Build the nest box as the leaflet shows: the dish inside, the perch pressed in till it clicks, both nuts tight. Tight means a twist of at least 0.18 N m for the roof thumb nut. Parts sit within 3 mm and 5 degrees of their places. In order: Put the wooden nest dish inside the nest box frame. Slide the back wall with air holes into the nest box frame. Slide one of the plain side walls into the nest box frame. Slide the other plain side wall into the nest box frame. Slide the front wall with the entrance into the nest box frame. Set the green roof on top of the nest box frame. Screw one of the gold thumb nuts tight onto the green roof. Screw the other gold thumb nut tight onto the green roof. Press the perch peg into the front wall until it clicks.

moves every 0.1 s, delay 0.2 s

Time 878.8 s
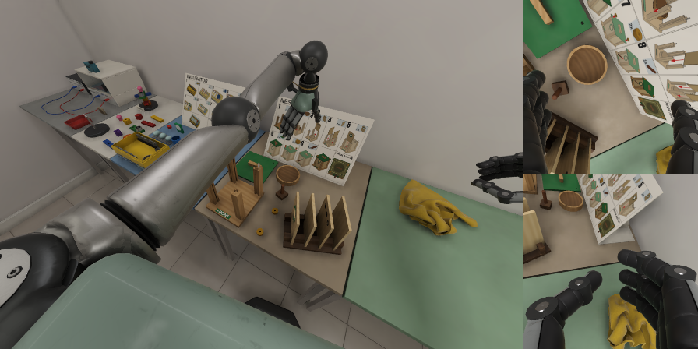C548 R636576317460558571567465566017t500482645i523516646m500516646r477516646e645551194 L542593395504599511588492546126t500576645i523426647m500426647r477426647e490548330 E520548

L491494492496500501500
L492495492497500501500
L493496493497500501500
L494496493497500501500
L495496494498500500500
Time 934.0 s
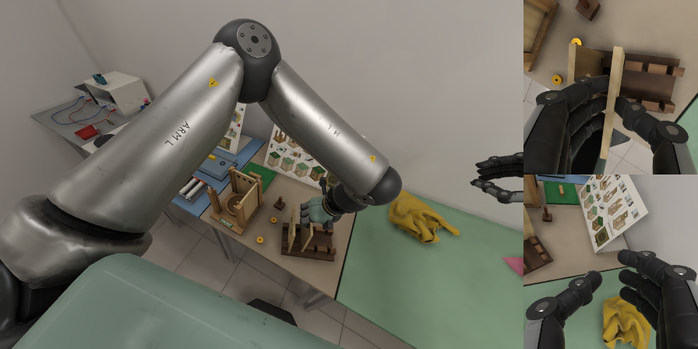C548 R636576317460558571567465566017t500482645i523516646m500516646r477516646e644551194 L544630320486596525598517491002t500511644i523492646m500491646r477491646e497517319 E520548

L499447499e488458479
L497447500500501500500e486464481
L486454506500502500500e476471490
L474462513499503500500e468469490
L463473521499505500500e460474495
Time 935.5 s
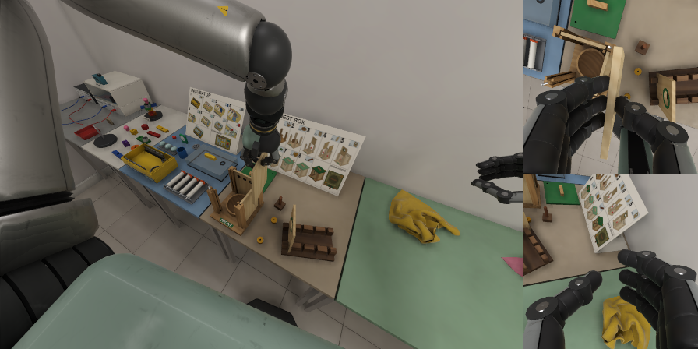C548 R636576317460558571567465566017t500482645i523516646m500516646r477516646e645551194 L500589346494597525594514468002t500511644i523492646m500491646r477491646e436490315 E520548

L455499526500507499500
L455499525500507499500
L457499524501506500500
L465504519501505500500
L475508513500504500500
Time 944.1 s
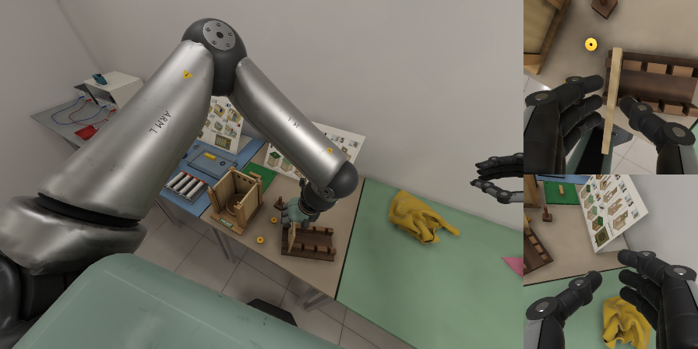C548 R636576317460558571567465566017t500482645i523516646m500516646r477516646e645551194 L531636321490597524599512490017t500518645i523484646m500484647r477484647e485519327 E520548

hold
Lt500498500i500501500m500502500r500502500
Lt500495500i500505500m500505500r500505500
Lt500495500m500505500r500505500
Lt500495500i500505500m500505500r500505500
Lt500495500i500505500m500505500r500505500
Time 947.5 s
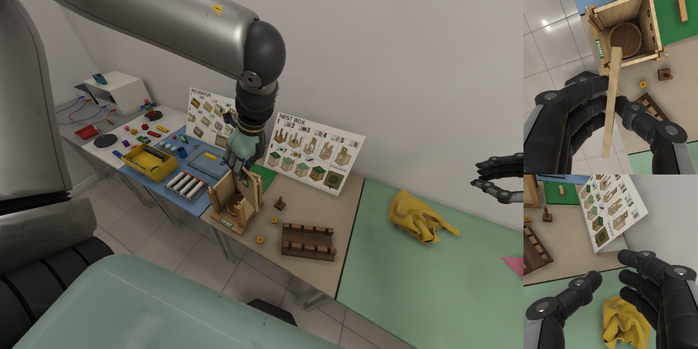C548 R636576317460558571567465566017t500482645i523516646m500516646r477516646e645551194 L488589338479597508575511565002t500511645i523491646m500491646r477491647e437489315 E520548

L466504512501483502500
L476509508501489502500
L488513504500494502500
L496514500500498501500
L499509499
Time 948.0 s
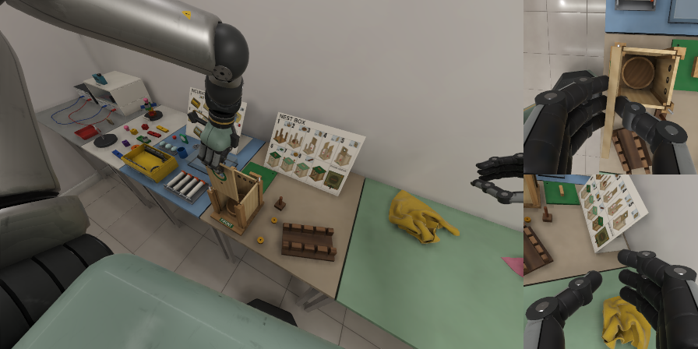C548 R637576317460558571567465566017t500482645i523516646m500516646r477516646e645551194 L470592344474597502550512586002t500511645i523491646m500491646r477491647e426491314 E520548

hold
hold
hold
L497500500501500499500
L496502500501500498500
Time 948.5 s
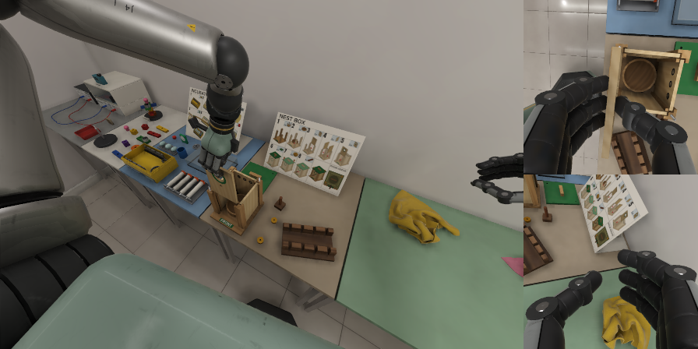C548 R636576317460558571567465566017t500482645i523516646m500516646r477516646e645551194 L470595344473596501550512586002t500511645i523491646m500491646r477491647e426494316 E520548

L496504499
L497505499
L498505499
L499506499
L499506499
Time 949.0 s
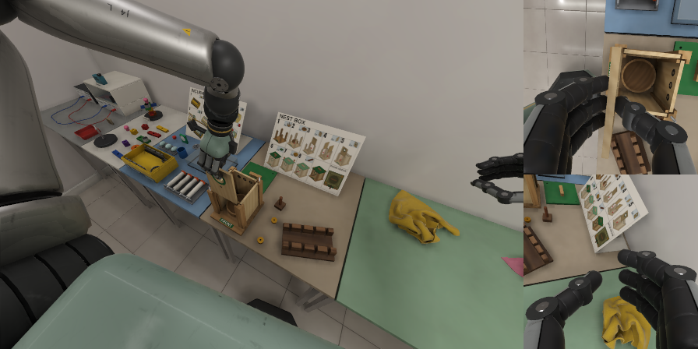C548 R636576317460558571567465566017t500482645i523516646m500516646r477516646e645551194 L469597344475597502550511586002t500511645i523491646m500491646r477491647e425495316 E520548

L499505499
hold
hold
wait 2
L499506499
L498514500
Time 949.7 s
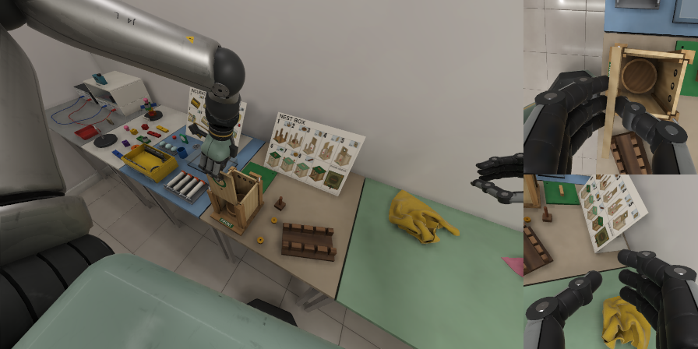C548 R636576317460558571567465566017t500482645i523516646m500516646r477516646e645551194 L469600344475597502550511586002t500511645i523491646m500491646r477491647e425496318 E520548

L498521500e506509509
L498526499e507511511
L499530499500501500500e507515513
L499533499e504524517
L499534499e501530519
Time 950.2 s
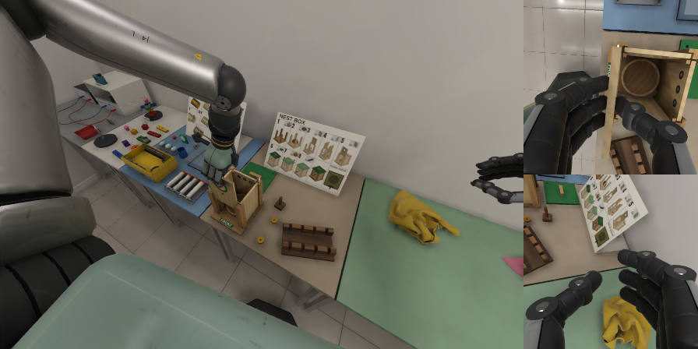C548 R636576317460558571567465566017t500482645i523516646m500516646r477516646e645551194 L469609344475597502550511586002t500511645i523491646m500491646r477491647e427500321 E520548

L498535500e503526516
L498533500500500499500e505523513
L499530499e501529513
L499523499e500524510
L498516499e502514506
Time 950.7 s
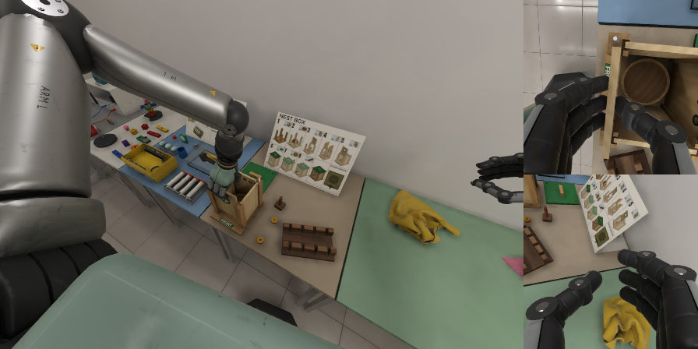C548 R636576317460558571567465566017t500482645i523516646m500516646r477516646e645551194 L469628344475597502551512585002t500511645i523491646m500491646r477491647e429513330 E520548

L499511499
L499508499
L499504499
hold
hold
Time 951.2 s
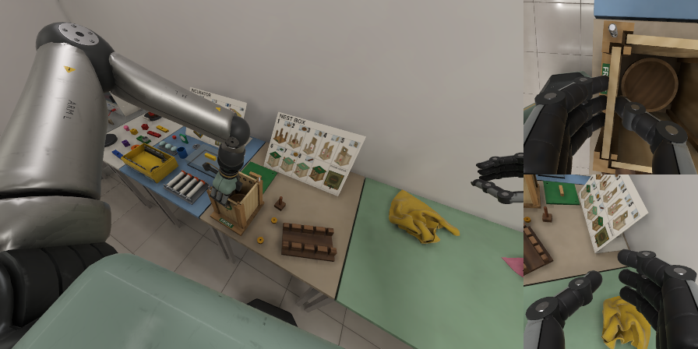C548 R636576317460558571567465566017t500482645i523516646m500516646r477516646e645551194 L469637344475597502551511585002t500511645i523491646m500491646r477491647e429521333 E520548

Lt500483492i500509497m500510496r500510496
Lt500494498i500503499m500503499r500504499
Lt500501500i500499500m500499500r500499500
hold
Lm500499500r500499500
Lt500500499i500499500r500499500
Lt500503500i500497500m500497500r500497500
Lt500506500i500494500m500493500r500493500
Lt500506500i500495500m500495500r500495500
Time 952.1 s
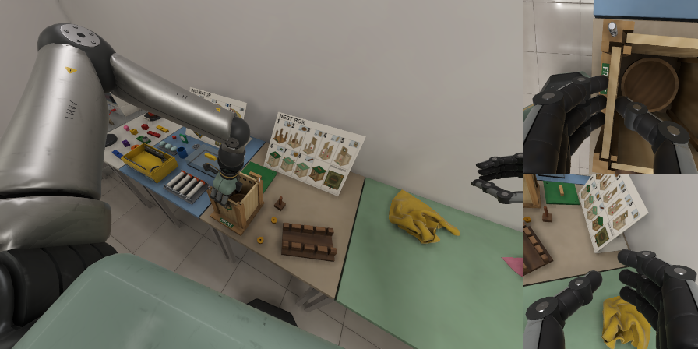C548 R636576317460558571567465566017t500482645i523516646m500516646r477516646e645551194 L469638344475597502551511585007t500513645i523489647m500489647r477489647e429522333 E520548

Lt500503500
L499498500
L499491500
L499482500500499500500
L499470501501496500500
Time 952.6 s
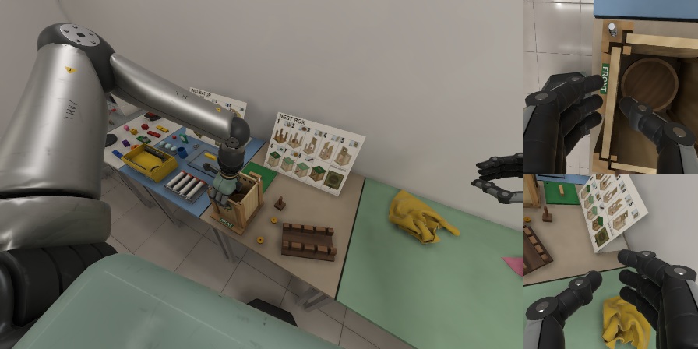C548 R636576317460558571567465566017t500482645i523516646m500516646r477516646e645551194 L469637344475597502551511585017t500518645i523484647m500484647r477484647e429521333 E520548

L501462505503490499500t500501500i500498500m500498500r500498500
L505472514506478498500t500505500i500495500m500495500r500495500
L509487523508465496500t500508500i500492500m500492500r500492500e504498500
L511496528509459495500t500508500i500492500m500492500r500492500
L511499528509459496500
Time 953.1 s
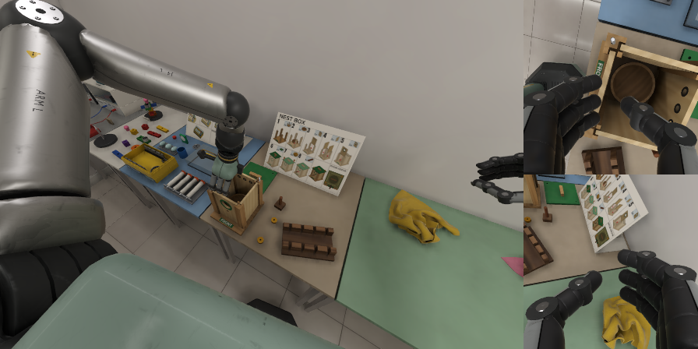C548 R636576317460558571567465566017t500482645i523516646m500516646r477516646e645551194 L471622349477597503527504596022t500521645i523481647m500481647r477481647e426515330 E520548

L510499528508459496500
L511499527508459495500
L511499527508458495500
L510500526507459495500e510509506
L510500527506458494500e511509506
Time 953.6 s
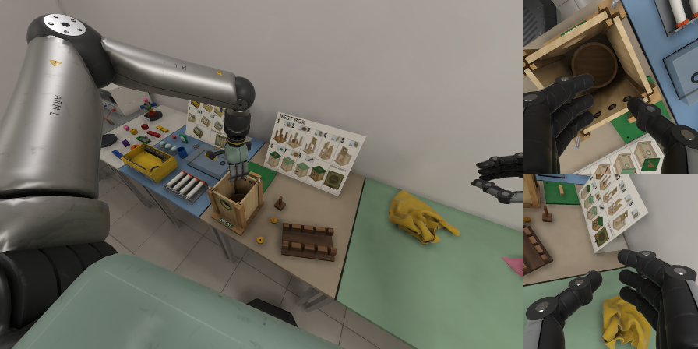C548 R636576317460558571567465566017t500482645i523516646m500516646r477516646e645551194 L478622365484599503451489586035t500527645i523474647m500474647r477474647e429519332 E520548

L510499527506458494500e511510506
L510499527505459495500
L511499527504459495500
L510500527504458494500
L510500527504458494500
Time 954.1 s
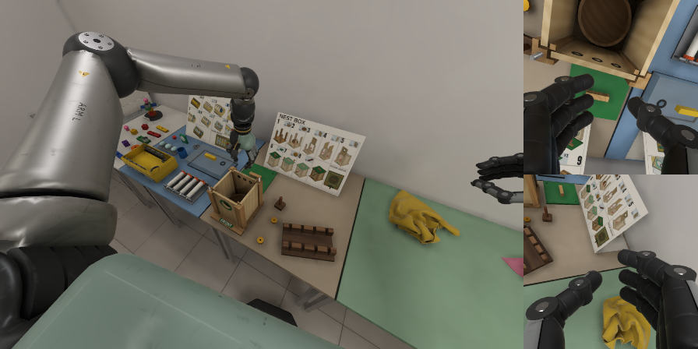C548 R636576317460558571567465566017t500482645i523516646m500516646r477516646e645551194 L485622380491599504403490523035t500527645i523474647m500474647r477474647e434524335 E520548

L510500526503459495500e522510505
L511500526502458495500e526505503
L511501527501458494500e527511504
L510505526501460494500e525517504
L507519522501466495500
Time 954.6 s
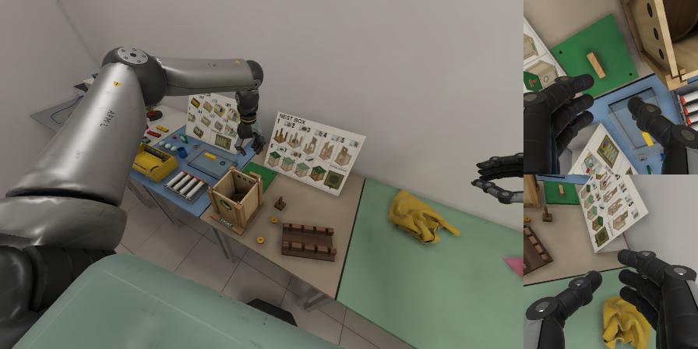C548 R636576317460558571567465566017t500482645i523516646m500516646r477516646e645551193 L492622396498600504416500446035t500527645i523474647m500474647r477474647e444530338 E520548

L505532516501475496500
L502540508500487498500
L500543502
L499543499501499500500
L498542498
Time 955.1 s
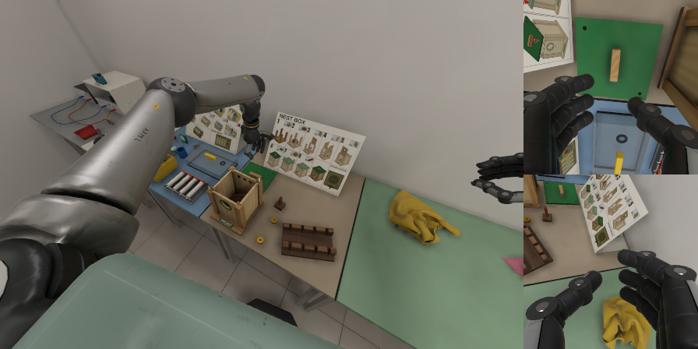C548 R636576317460558571567465566017t500482645i523516646m500516646r477516646e645551193 L495637405502600504450505413035t500527645i523474647m500474647r477474647e455543340 E520548

L498541498
L498540499
L499531499
L499521498
L499510498
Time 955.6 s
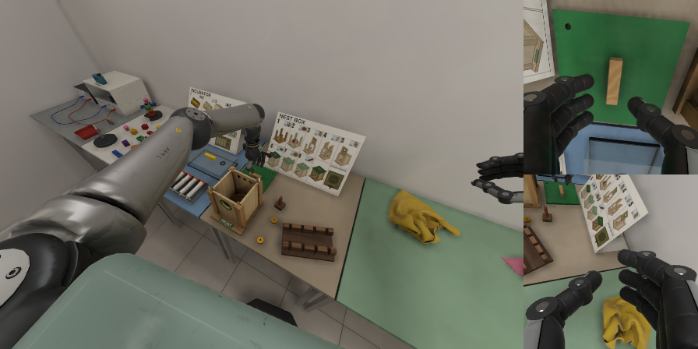C548 R636576317460558571567465566017t500482645i523516646m500516646r477516646e645551193 L495660405502600505450505413035t500527645i523474647m500474647r477474647e461559339 E520548

hold
hold
hold
hold
hold
L498499498
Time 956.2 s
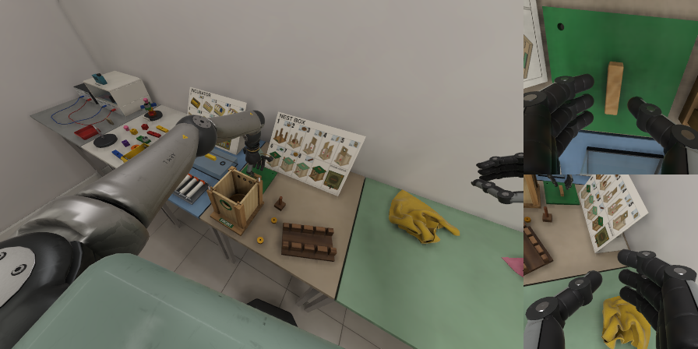C548 R636576317460558571567465566017t500482645i523516646m500516646r477516646e645551193 L496664405502600506450506413035t500527645i523474647m500474647r477474647e463563338 E520548

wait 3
L498503497
L498508497500501499500
L497512497
L498514498
L499513498
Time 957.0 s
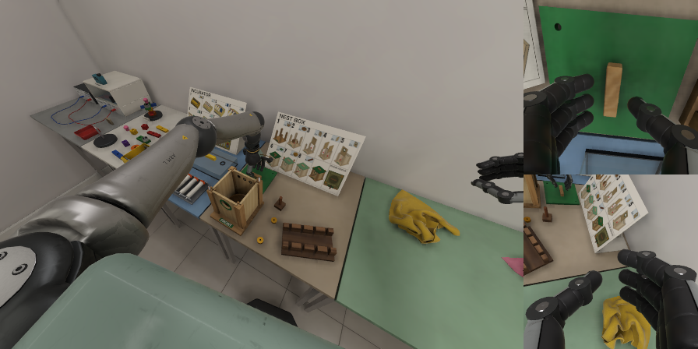C548 R636576317460558571567465566017t500482645i523516646m500516646r477516646e645551194 L495666404503600505450506414035t500527645i523474647m500474647r477474647e463564338 E520548

L499510498501500500500
L498505498
hold
hold
Lt500498500i500502500m500503500r500503500
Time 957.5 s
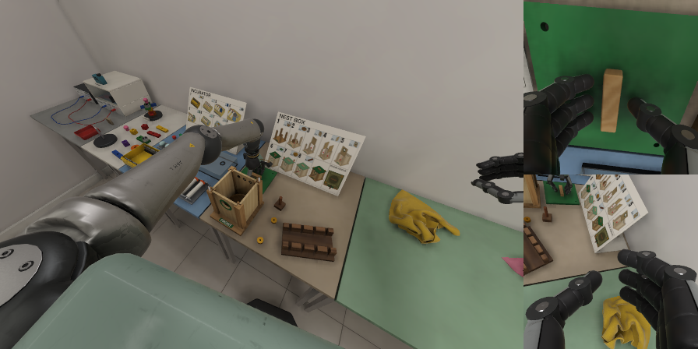C548 R636576317460558571567465566017t500482645i523516646m500516646r477516646e645551193 L495673404503600506450507414035t500527645i523474647m500474647r477474647e465569337 E520548

Lt500495500i500505500m500506500r500506500
Lr500506500
Lt500495500i500505500m500506500r500506500
Lt500495500i500505500m500506500r500507500
Lt500495500i500505500m500506500r500506500
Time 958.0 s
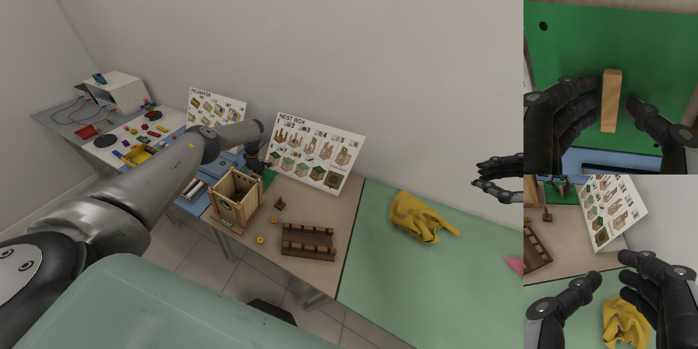C548 R636576317460558571567465566017t500482645i523516646m500516646r477516646e645551193 L495673404503600506450507414028t500524645i523477647m500479647r477479647e465569337 E520548

Lt500495500i500505500m500506499r500507499
Lt500495500i500505500m500506499r500502499
Lt500499500i500505500m500503500
Li500505500m500501500
Lt500495498i500502499m500503499r500503499
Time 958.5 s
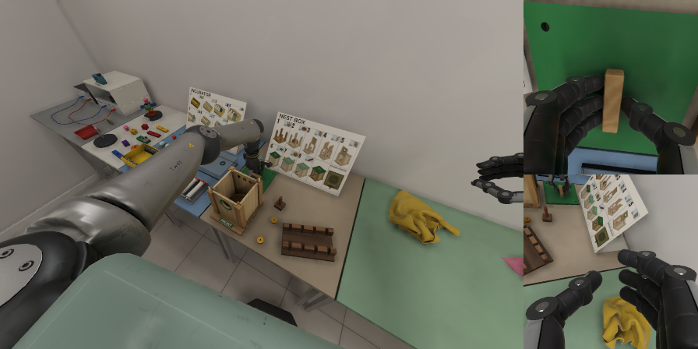C548 R636576317460558571567465566017t500482645i523516646m500516646r477516646e645551193 L495673404503600506450507414015t500519645i523484647m500486647r477486647e465569337 E520548

Lt500485494i500506497m500508497r500508497
Lt500477490i500510496m500512495r500512496
Lt500475488i500512495m500513494r500513495
hold
hold
L499490498t500477489m500513495
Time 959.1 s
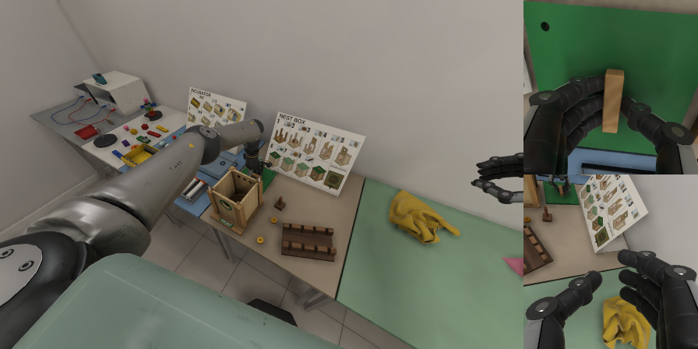C548 R636576317460558571567465566017t500482645i523516646m500516646r477516646e645551193 L495673404503600506450507414012t500517645i523487646m500487647r477487646e465569337 E520548

L498481498
L498469499
L498459497
L499451498
L499447498e490467502
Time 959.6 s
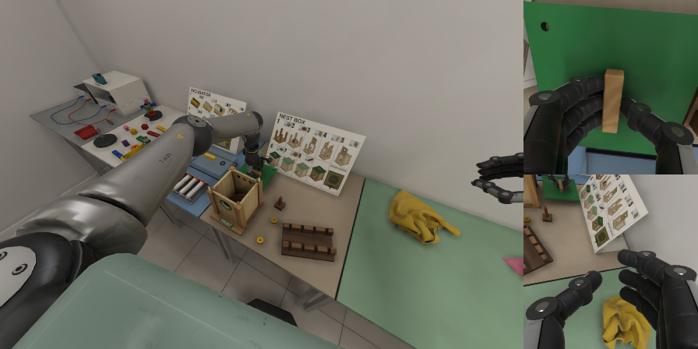C548 R636576317460558571567465566017t500482645i523516646m500516646r477516646e645551193 L495663404503600506450507414012t500517645i523487646m500487647r477487646e460563338 E520548

L499446498e494466501
L498447496e493469500
L495450488e484472499
Re501506504 L491453480500501500500e475468497
L487460469e465467493
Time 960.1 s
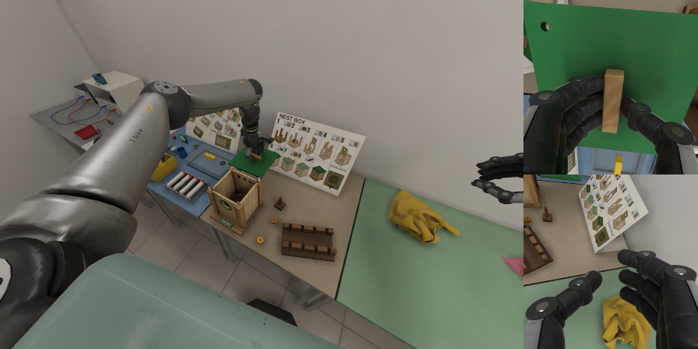C548 R636576317460558571567465566017t500482645i523516646m500516646r477516646e645551193 L495635403503600506450507414012t500517645i523487646m500487647r477487646e451545340 E520548

L483470460e462470490
L481480455499501500500e460478488
L480488452e460483486
L481495451e465487486
L481499451499501500500e467493486
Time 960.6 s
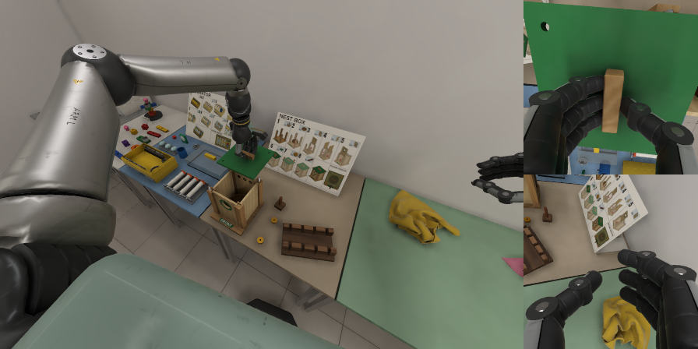C548 R636576317460558571567465566017t500482645i523516646m500516646r477516646e645552194 L487619383503600507448507415012t500517645i523487646m500487647r477487646e430528336 E520548

L482500455e471500488
L483501461e474503489
L488505473e485504494
L494509485e495505499
L498507494
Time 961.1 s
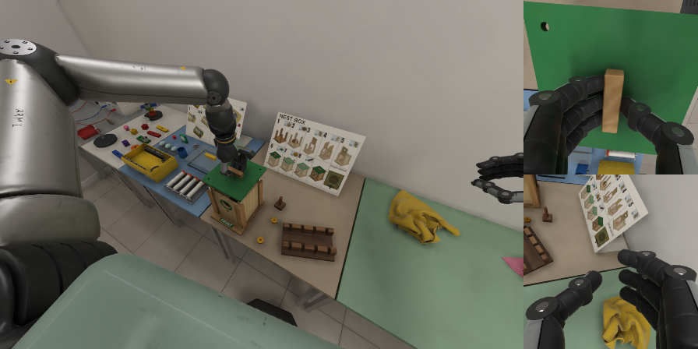C548 R636576317460558571567465566017t500482645i523516646m500516646r477516646e645552194 L478619360503600506448507415012t500517645i523487646m500487647r477487646e411525328 E520548

hold
L499499499
hold
hold
L500500500500501500500
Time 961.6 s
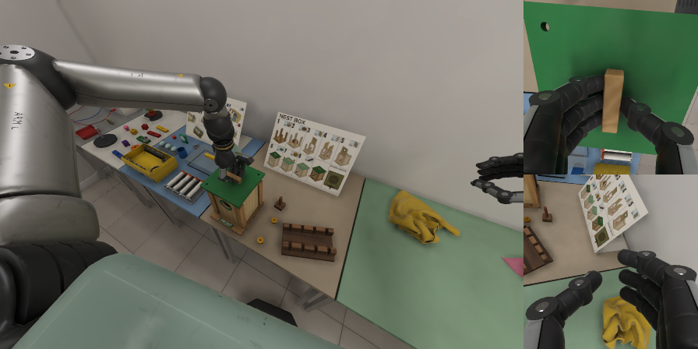C548 R636576317460558571567465566017t500482645i523516646m500516646r477516646e645552194 L477621357503600505448506415012t500517645i523487646m500487647r477487646e409527327 E520548

L501501500
L501503500501501500500
L500504500
L499505499
L499505499
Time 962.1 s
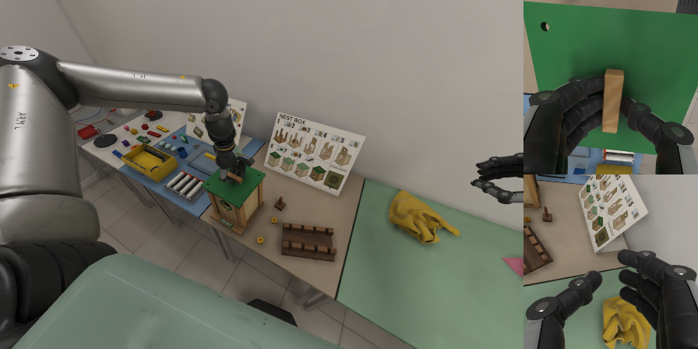C548 R636576317460558571567465566017t500482645i523516646m500516646r477516646e645552194 L478623358503600506446507416012t500517645i523487646m500487647r477487646e410527328 E520548

L499505499
L499504499
hold
hold
L499499499
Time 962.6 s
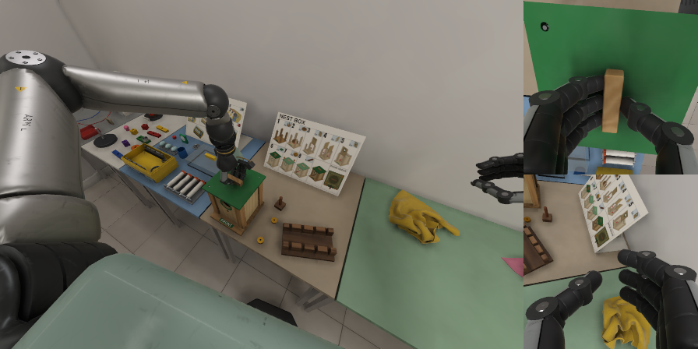C548 R636576317460558571567465566017t500482645i523516646m500516646r477516646e645552194 L478626358503600506446507416012t500517645i523487646m500487647r477487646e410529328 E520548

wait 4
L499499500
hold
hold
hold
L499501499
L499503499
L499505499
L499506499
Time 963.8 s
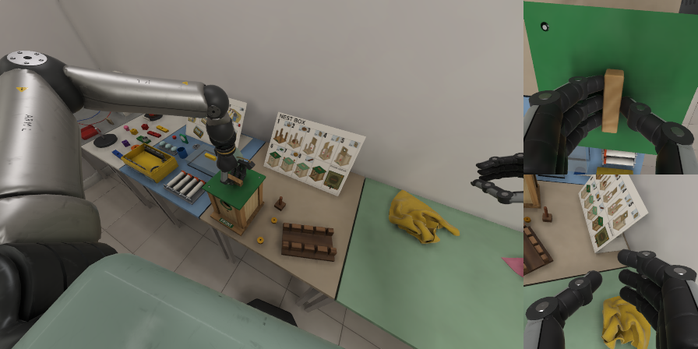C548 R636576317460558571567465566017t500482645i523516646m500516646r477516646e645552194 L478626358503600506446507416012t500517645i523487646m500487647r477487646e410529329 E520548

L499505499
L499504499
hold
hold
L499500500t500483493i500509497m500510496r500510497
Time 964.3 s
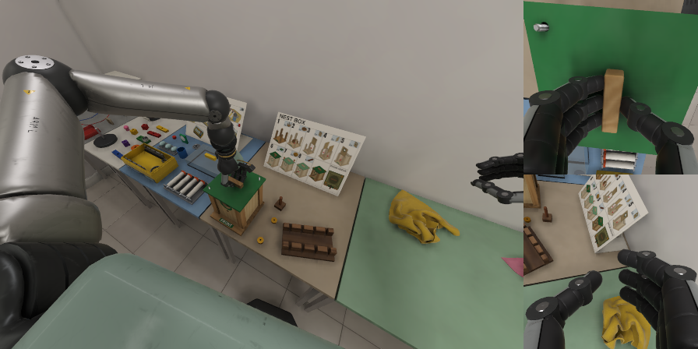C548 R636576317460558571567465566017t500482645i523516646m500516646r477516646e645552194 L478629358503600506446507416012t500517645i523487646m500487647r477487646e411531329 E520548

Lt500494498i500503499m500504499r500503499
Lt500501500i500499500m500499500r500499500
hold
Li500499500m500499500r500499500
Lt500501500i500499500m500499500
Lt500503500i500497500m500497500r500497500
Lt500507500i500493500m500492500r500492500
Lt500510500i500492500m500492500r500492500
Lt500510500
Lt500508500
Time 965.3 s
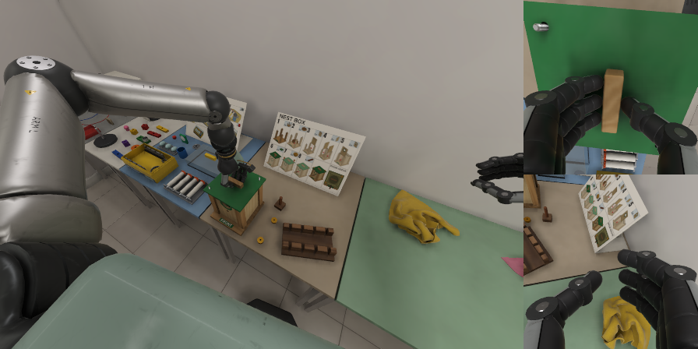C548 R636576317460558571567465566017t500482645i523516646m500516646r477516646e645552194 L478630358503600506446507416021t500520645i523482647m500482647r477482647e411531329 E520548

Lt500506500
L498499499
L498492499
L500484498t500503501i500496500m500496500r500496500
L505473496500502500500t500500501e502484497
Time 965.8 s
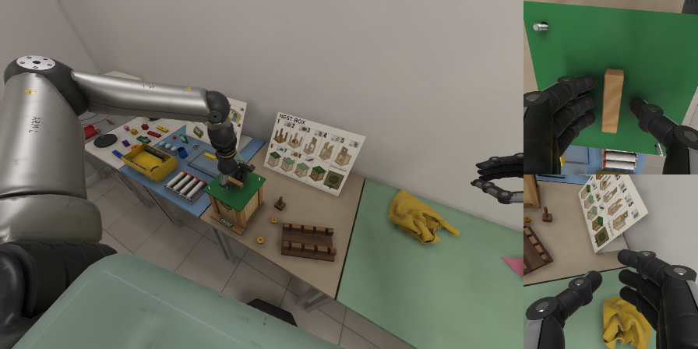C548 R636576317460558571567465566017t500482645i523516646m500516646r477516646e645552194 L478630358503600506446507416036t500530644i523476647m500476647r477476647e411531329 E520548

L511468493500505500500t500499500
L526477487500510500500t500498500
L539490481500515500500
L545498480500517501500
L546500480500518500500e542493512
